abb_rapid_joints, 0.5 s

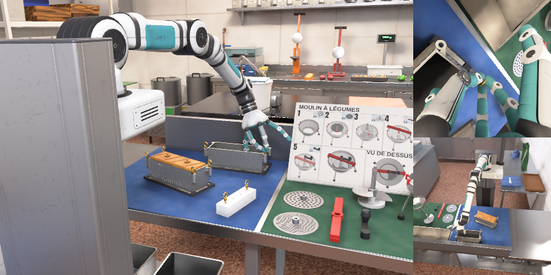R joints 9 83 42 150 -65 9, 725 -217 105, -16 -43 -89, -99 7 14, 0, tips 0 -6 145, 90 -29 145, 6 7 148, -5 8 146, -89 -29 145. Torso joints 926. Base. Camera -588 -529 552, 88 37 -29, 38 -92 -2
MoveAbsJ [8.8,82.8,41.5,150.1,-64.8,8.6], vmax, fine, tool0;
g_MoveTo 0.4;
Set_thumb [0.0,-5.6,145.0];
Set_index [89.5,-29.3,144.9];
Set_middle [5.8,7.5,147.6];
Set_ring [-5.3,8.0,146.2];
Set_little [-89.5,-29.2,144.6];
Set_torso [926.3];
Set_base [0.0,0.0,0.0];

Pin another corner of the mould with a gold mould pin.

MoveAbsJ [8.8,83.9,40.3,150.1,-64.9,8.5], vmax, fine, tool0;
g_MoveTo 22.6;
Set_thumb [1.0,21.2,122.3];
Set_index [89.2,-29.3,145.0];
Set_middle [-8.1,-13.5,129.6];
Set_ring [12.8,-16.9,122.2];
Set_little [-89.4,-29.1,144.7];
